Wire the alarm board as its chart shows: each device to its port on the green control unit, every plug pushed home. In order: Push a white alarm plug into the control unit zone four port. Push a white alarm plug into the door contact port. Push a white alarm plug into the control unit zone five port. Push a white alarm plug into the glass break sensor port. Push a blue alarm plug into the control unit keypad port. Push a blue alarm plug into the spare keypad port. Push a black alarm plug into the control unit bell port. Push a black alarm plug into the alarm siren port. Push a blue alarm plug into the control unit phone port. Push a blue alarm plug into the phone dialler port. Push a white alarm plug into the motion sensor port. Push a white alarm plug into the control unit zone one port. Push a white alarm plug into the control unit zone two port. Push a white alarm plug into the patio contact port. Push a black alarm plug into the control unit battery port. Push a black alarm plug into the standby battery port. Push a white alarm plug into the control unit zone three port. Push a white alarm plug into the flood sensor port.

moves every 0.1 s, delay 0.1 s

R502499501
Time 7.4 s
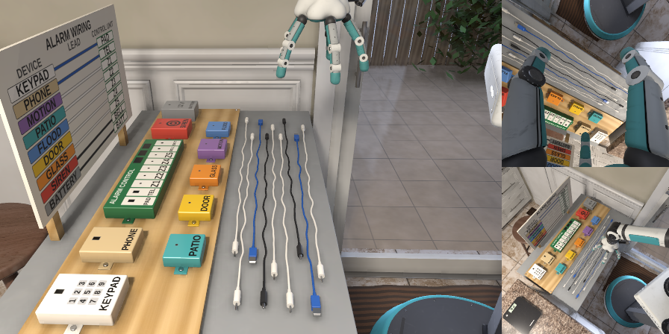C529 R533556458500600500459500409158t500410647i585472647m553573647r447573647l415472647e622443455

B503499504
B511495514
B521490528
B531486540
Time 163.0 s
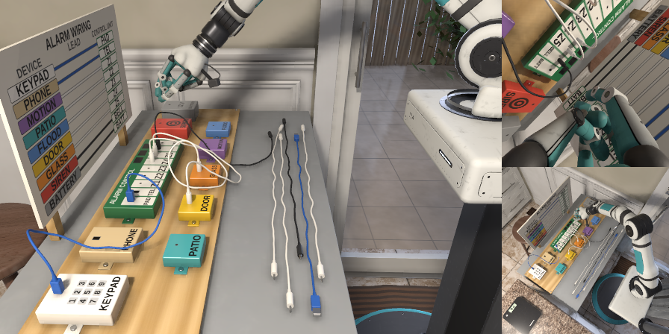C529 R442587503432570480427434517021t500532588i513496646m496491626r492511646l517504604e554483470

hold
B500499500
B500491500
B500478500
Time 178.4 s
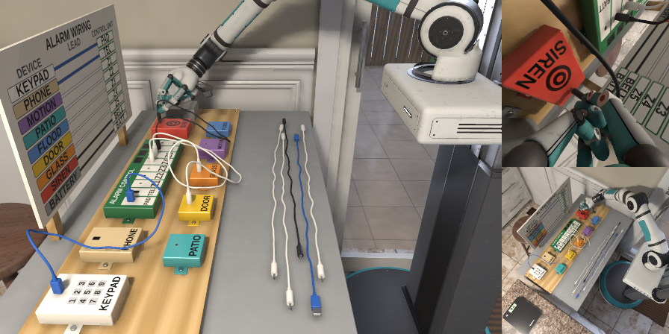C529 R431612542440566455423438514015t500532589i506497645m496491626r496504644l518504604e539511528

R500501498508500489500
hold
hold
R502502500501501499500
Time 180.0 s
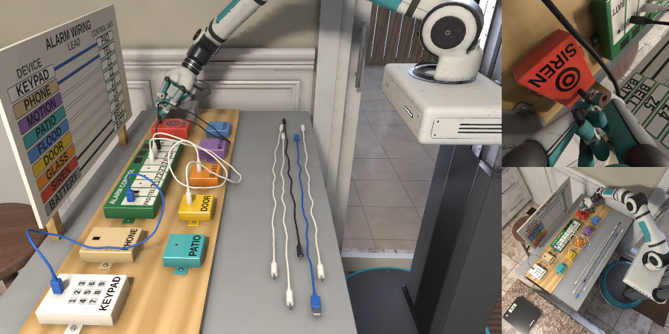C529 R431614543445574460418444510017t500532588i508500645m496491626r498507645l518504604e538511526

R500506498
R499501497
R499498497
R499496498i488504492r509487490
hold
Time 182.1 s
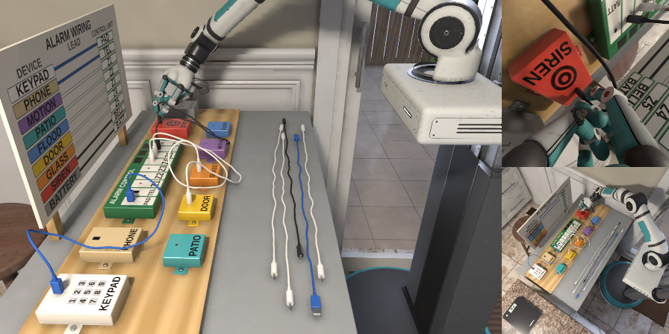C529 R430613542446575461417445510021t500532589i514495647m496491626r491511646l518504604e538509525

R501499499
hold
hold
R511491504500501499500
R521482507500502498500
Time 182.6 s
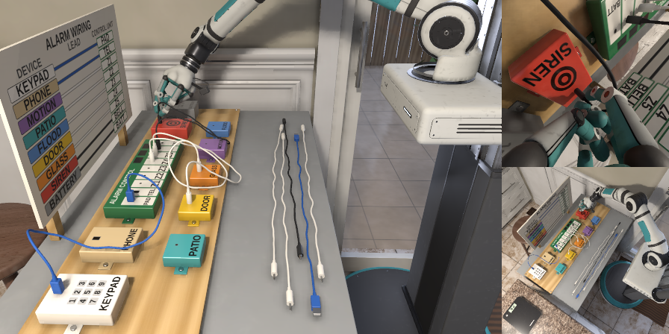C529 R431613542446575461417445510021t500532588i514495647m496491626r491511646l518504604e538509525

R530466503505500494500
R537457495510498489500
R544460488514496485500
R551472485516496482500
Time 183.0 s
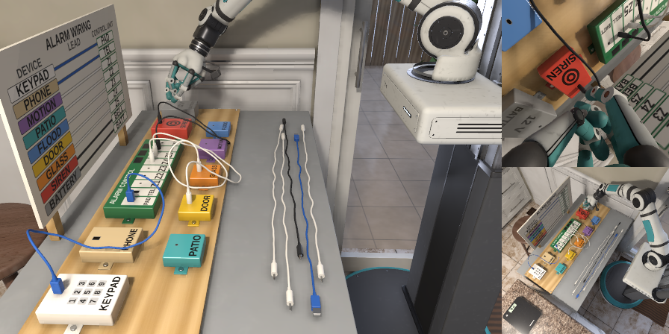C529 R443600543453582466412452506021t500532589i514495647m496491626r491511646l518504604e547493522

R556485483518496480500
R558493482521495479500
R558497482524493480500
R559499482525491482500
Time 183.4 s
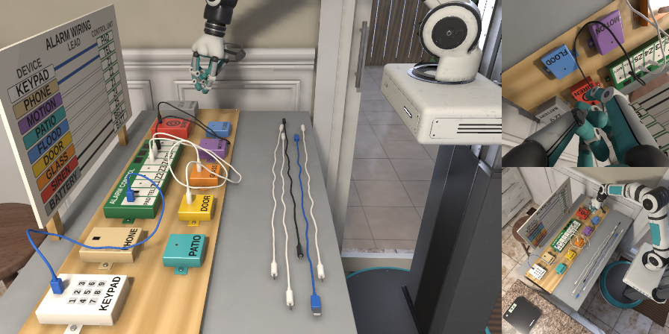C529 R471593536483598493402482488021t500532588i514495647m496491626r491511646l518504604e560473505

R560499482526489485500
R560500482526487487500
R559504482525485489500
R558510483524483490500
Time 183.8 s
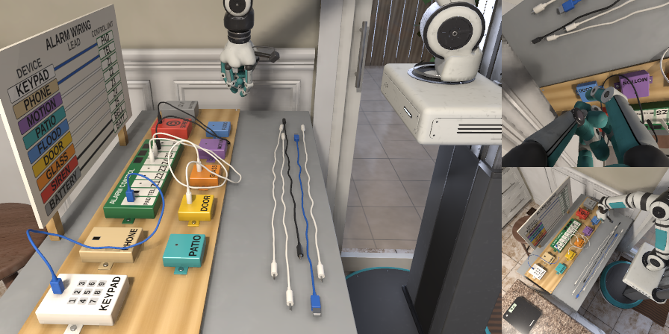C529 R494593530500597525404507472021t500532588i514495647m496491626r491511646l518504604e569466495

R555522485520481490500
R549534486516480490500m492492485
R543543488512480488500
R536546490509482488500
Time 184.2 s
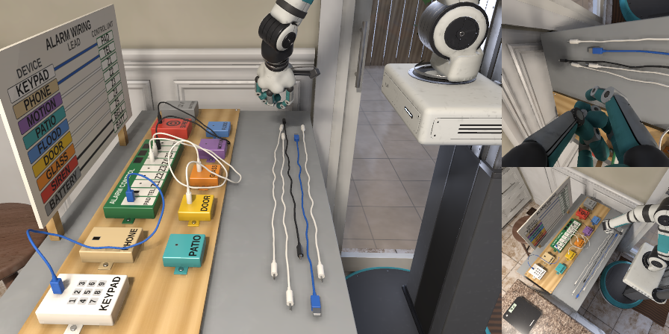C529 R518602524501584554418531452021t500532588i514495647m496491626r491511646l518504604e572464487

R528540493505488489500
R521530495502493491500
R513518497500497494500
R507508499
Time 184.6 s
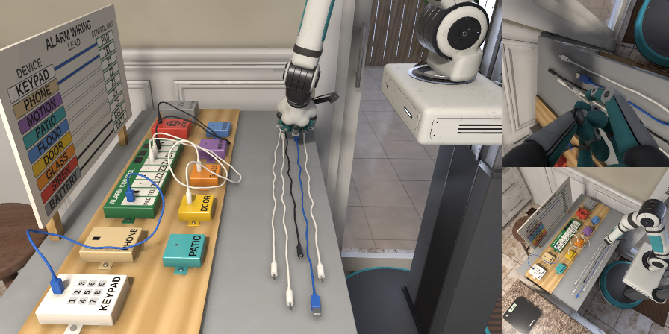C529 R530620521503579562435548441021t500532588i514495647m496491626r491511646l518504604e557472483

hold
hold
hold
hold
hold
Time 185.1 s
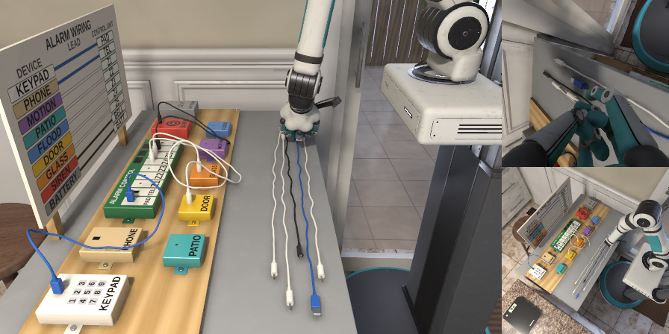C529 R532622520504579561437550441021t500532588i514495647m496491626r491511646l518504604e555474483

R501500502
hold
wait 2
R501502504
R501505508
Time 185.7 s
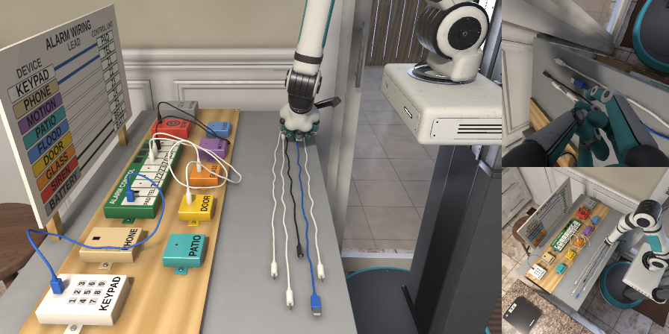C529 R532622521504579561437550441021t500532589i514495647m496491626r491511646l518504604e555474483

R501509512500499500500
R501511514500498500500
R501510512
R501507509
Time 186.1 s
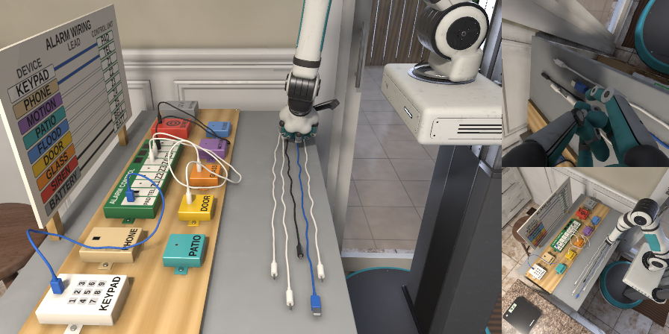C529 R532626526504579561438550440021t500532588i514495647m496491626r491511646l518504604e550478487

R502506506
R502506504
R502506503
R503505501
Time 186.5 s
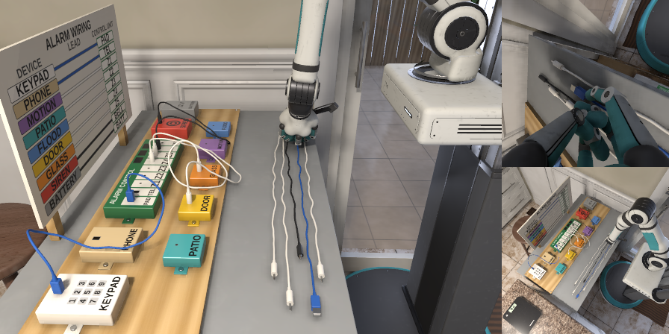C529 R532629528504579561438550440021t500532588i514495647m496491626r491511646l518504604e549480489

hold
Ri501501501r501501501
R501500501i502502501r503502501
Ri504503501r504503501
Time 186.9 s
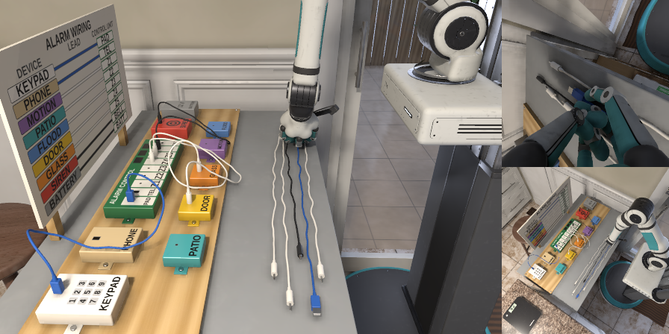C529 R533630528503579562438550440021t500532588i512495646m496491626r491510646l518504604e547481489

Ri492505497r509494497
Ri484507489r511487489
Ri486505490r508489491
Ri489505491r508491491
Ri492506494r509494493
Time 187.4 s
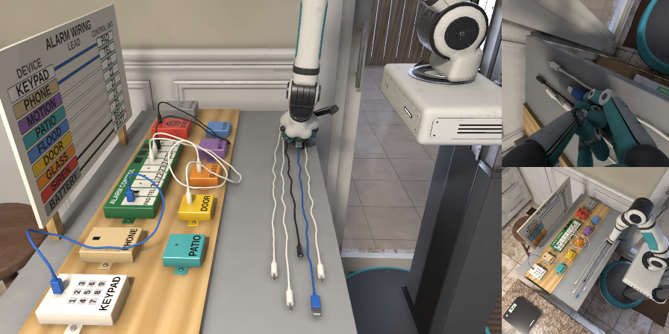C529 R533631528503579561438550440017t500532588i507496643m496491626r494505644l518504604e547481489

hold
Rr509494494
hold
hold
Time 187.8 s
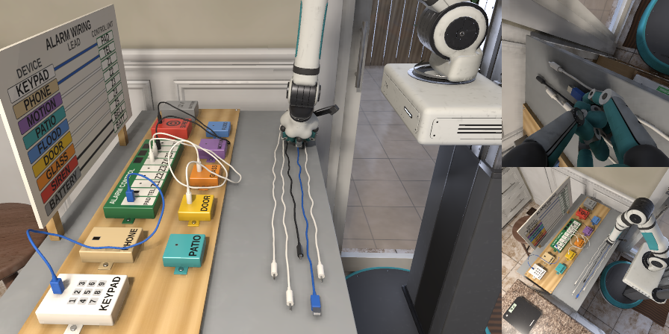C529 R533631528503579561438550440017t500532588i507497643m496491626r495506644l518504604e547481489

hold
Ri485505488r510487488
hold
Ri486506489r510488489
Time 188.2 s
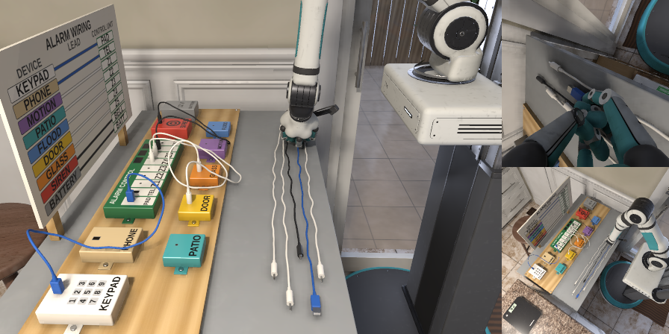C529 R533631528503579561438550440017t500532588i506496643m496491626r494505643l518504604e547481489

Rr511491490
Ri488508491r512491491
hold
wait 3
R501487496500498502500
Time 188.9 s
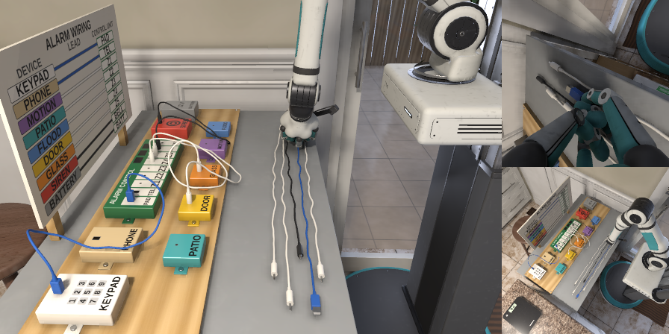C529 R533631528503579561438550440016t500532588i506495643m496491626r494504643l518504604e547481489

R499473491500497504500
R493459486501498505500
R485451482501500506500
R478448479499502506500
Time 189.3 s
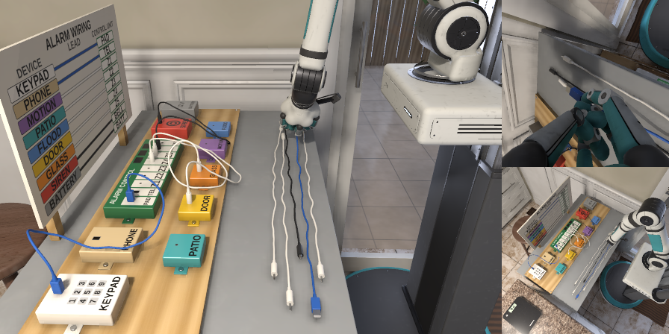C529 R530617523497578562437546438016t500532589i506495643m496491626r494504643l518504604e558472485

R474449480497504506500
R472450480494507505500
R470452479491508504500
R465459475488508502500
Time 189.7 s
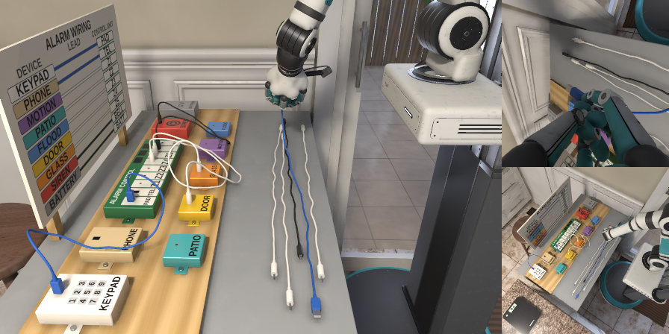C529 R518595513494582557428536441015t500532588i506496643m496491626r495503642l518504604e578461483

R459468471484508499500
R454481468480506497500
R451491467477505495500
R450497467474504494500
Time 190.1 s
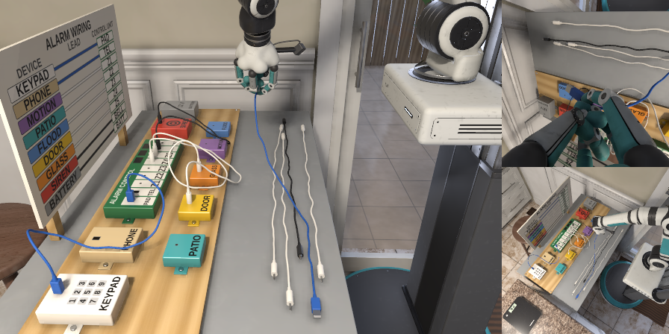C529 R500583499501594535423523441015t500532588i506496643m496491626r495503642l518504604e580460483

R450500467472502496500
R451501468470500498500
R452501468468499500500
R452501468468497503500
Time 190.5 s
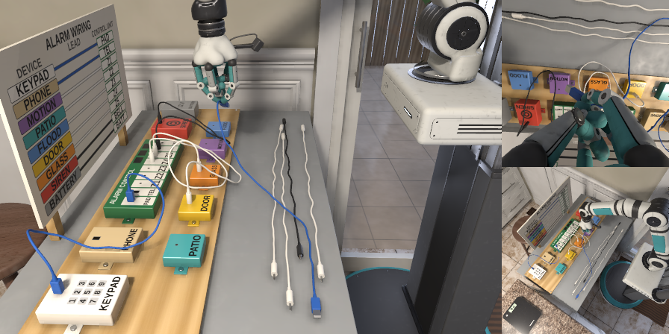C529 R475583480507599487422498437015t500532588i506496643m496491626r495503642l518504604e560471486

R452501467468496506500
R452502467468495508500
R453504468470495510500
R454512468472496511500
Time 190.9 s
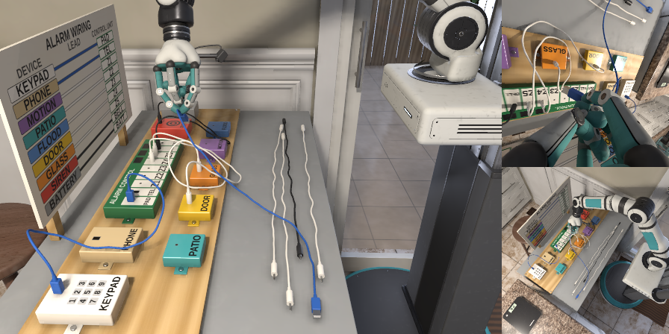C529 R456583465502586450428466439015t500532588i505496642m496491626r495503642l518504604e548480490

R457522470473496511500
R466538476475498509500
R475550484479500507500
R484547490486501504500
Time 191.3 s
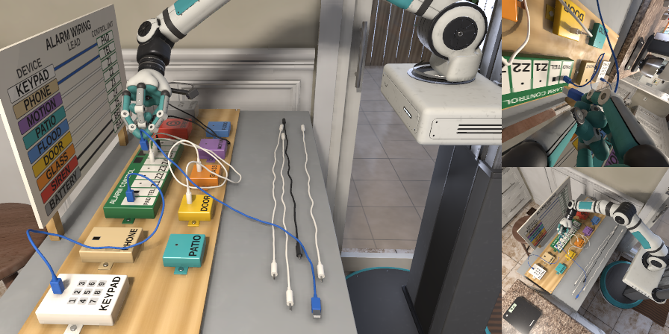C529 R438597451495559419439434456015t500532588i505496642m496491626r495503642l518504604e529508493

R491537494493501502500
R497523497497500501500
R500511500
R501503501
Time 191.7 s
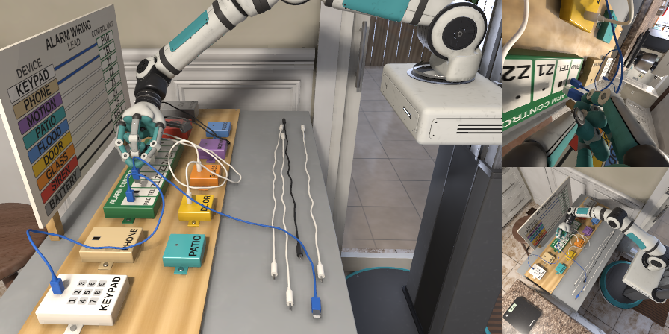C529 R435607449494554416440431460015t500532588i505496642m496491626r495503642l518504604e525519493

R501501501
hold
hold
R500502499499501500500
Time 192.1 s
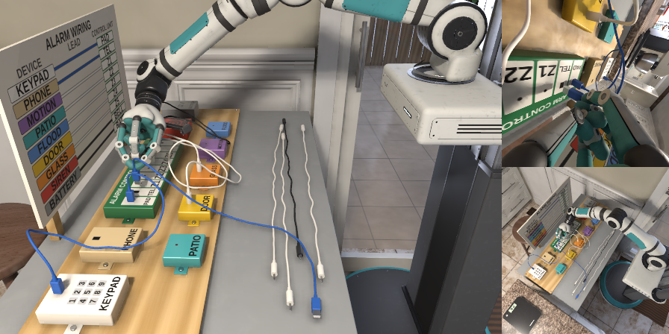C529 R435608449494554416440431460015t500532589i505496642m496491626r495503642l518504604e525519493

R500504498498501499500
R500505497
R499505497499500499500
R499506497
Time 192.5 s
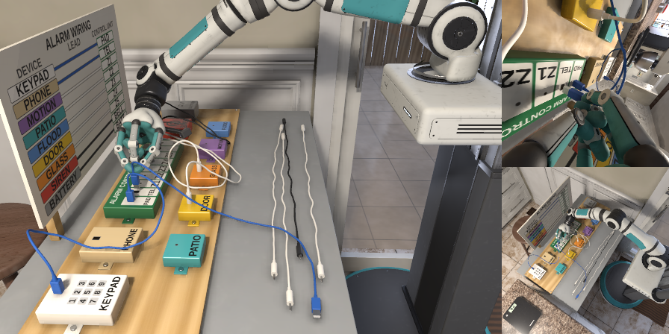C529 R434610447494552415438431462015t500532588i505496642m496491626r495503642l518504604e524522493

R499506499
R500503502501501500500
R502502504504501500500
R503502504506500500500
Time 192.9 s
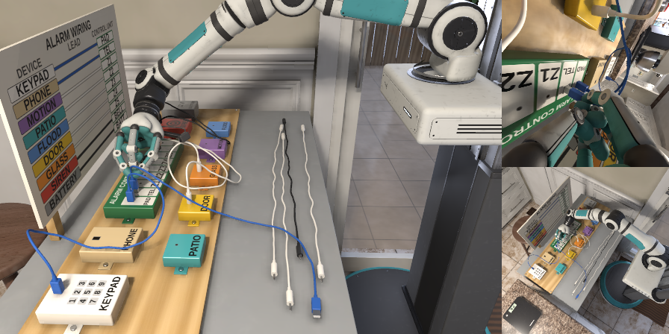C529 R433612447493553415438431462015t500532589i506497643m496491626r496503643l518504604e523524493

R502502503508500500500
R501502502510500499500
R501501500512500499500
R502501499514500499500
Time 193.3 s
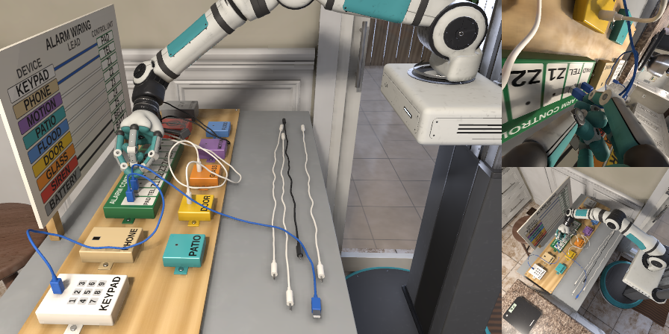C529 R434613448494563423438437454016t500532588i507498643m496491626r497505643l518504604e524520491

R502500500513500499500
R501500500508500499500
R501501501
hold
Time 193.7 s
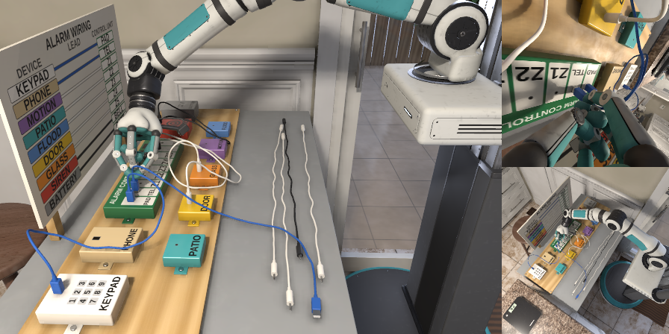C529 R434613448494574433437445445016t500532588i507498643m496491626r497505643l518504604e525516488

hold
hold
R502504502
R502507502
R502510503
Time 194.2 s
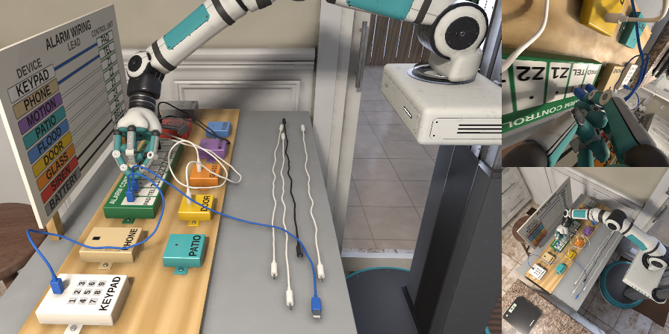C529 R434613448494574433437445445016t500532588i507499643m496491626r497506643l518504604e525516488

R503511502
R503512501i484502489r506487490
R502511500
R503512500i485503490r507487490
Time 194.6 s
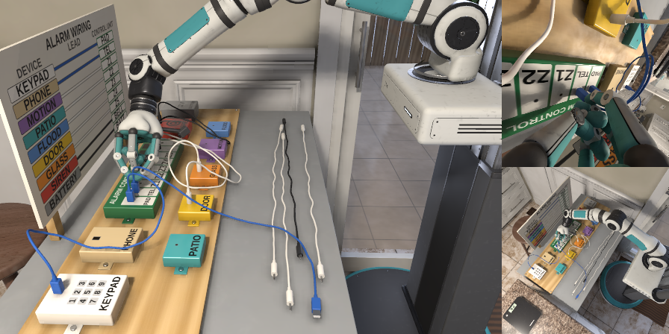C529 R433615449494574432437445445017t500532588i509500643m496491626r498508643l518504604e525517488

R503513500
hold
R503511498
R503507497
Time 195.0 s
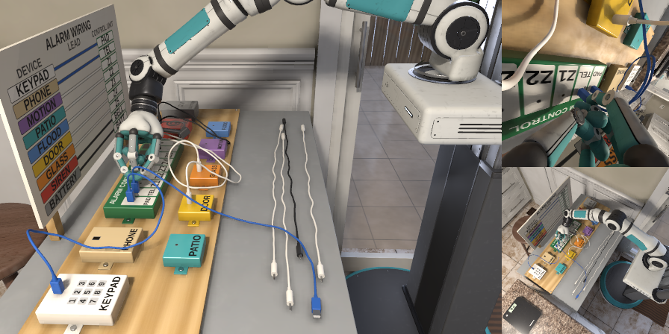C529 R433616450494573432437444446018t500532588i510503643m496491626r500510643l518504604e525518489

R502503497
R502500497
R502497497
hold
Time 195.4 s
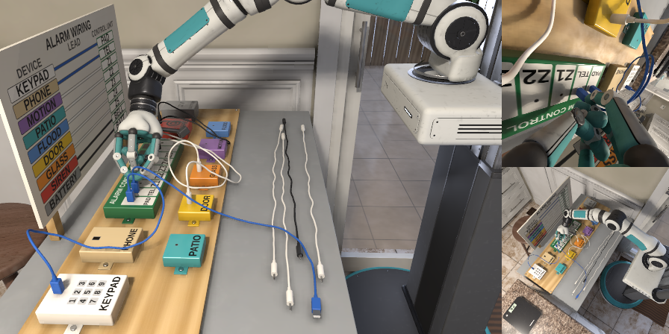C529 R433615449494574433437445445017t500532588i508500643m496491626r498507643l518504604e525517488

R502499500i487506491r509490491
hold
hold
Ri508497501r495507501
hold
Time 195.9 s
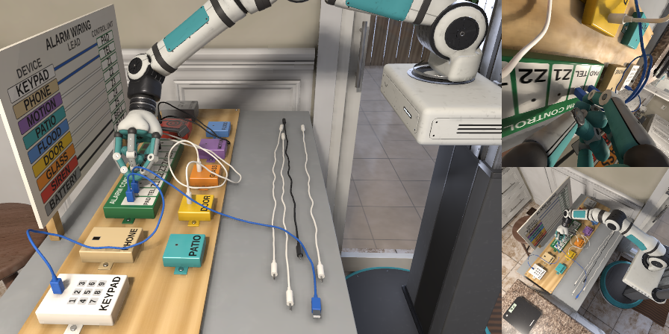C529 R434615449494574433437445445016t500532588i506498643m496491626r496505643l518504604e525516488

Ri508497500r495507500
Ri507498501r495506501
Ri502499502r499502502
Ri499501502r501499502
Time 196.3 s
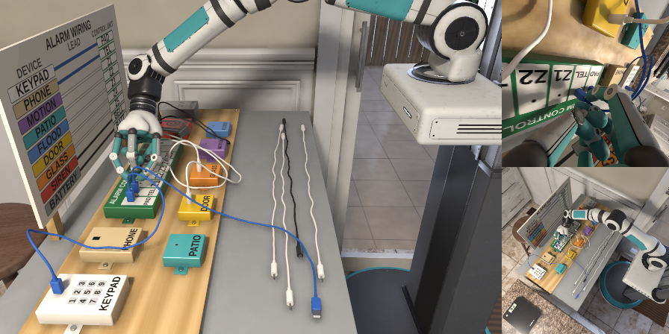C529 R434615448495574433437446445023t500532588i516495644m496491626r490513644l518504604e525516488

Ri497501502
Ri498501501r501498501
Ri499500501
Rr500500501
hold
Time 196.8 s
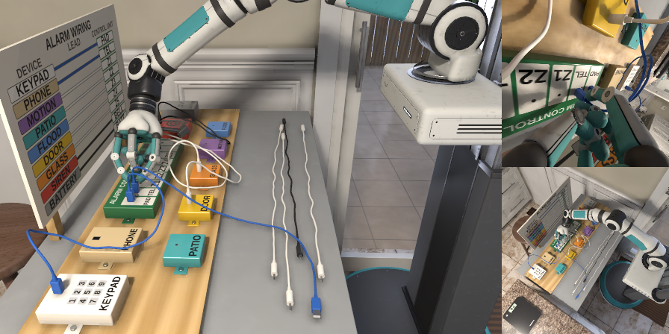C529 R434615448495574433437446445021t500532588i513495646m496491626r491512646l518504604e525516488

hold
R505490508500501499500
R509479512500504497500
R518464503497513492500
R527454489494521486500
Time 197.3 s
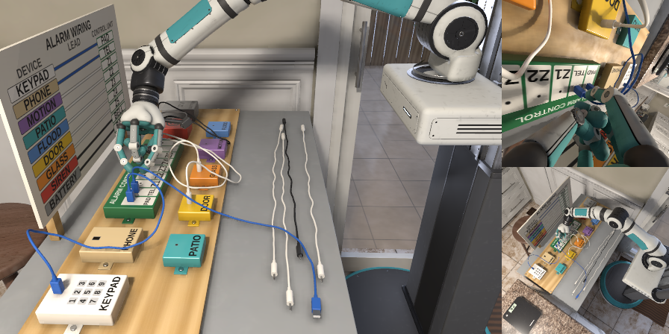C529 R436609451494574433432448449022t500532588i513495646m496491626r491512646l518504604e527512489

R530451482492525483500
R531456479491527481500
R533465477491526479500
R535474476491525478500
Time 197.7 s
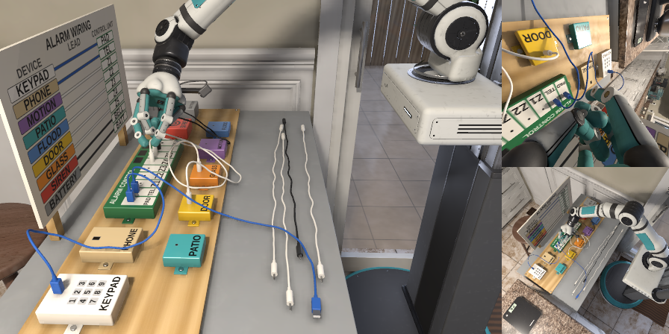C529 R449589443485568429407466487021t500532588i513495646m496491626r491512646l518504604e540489487

R536485475491524477500
R536492474491523476500
R536496474491523476500
R536498475491523476500
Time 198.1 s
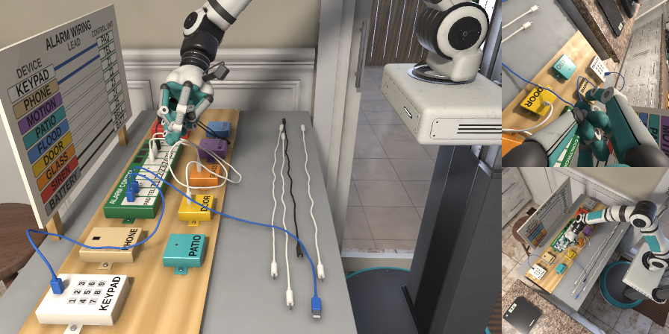C529 R464583431481565426403501525022t500532588i513495646m496491626r491512646l518504604e552477482

R536499475492522476500
R535499475492522475500
R536499475492522475500
R537499474493522475500
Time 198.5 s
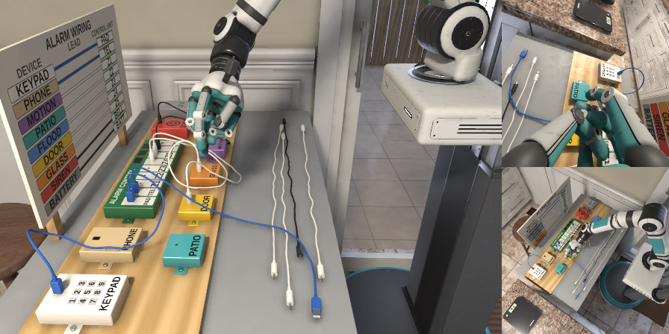C529 R482583418479563425430543556021t500532588i513495646m496491626r491512646l518504604e563469477

R538499473493522475500
R538501473493522475500
R538506473494522474500
R538512473495521473500
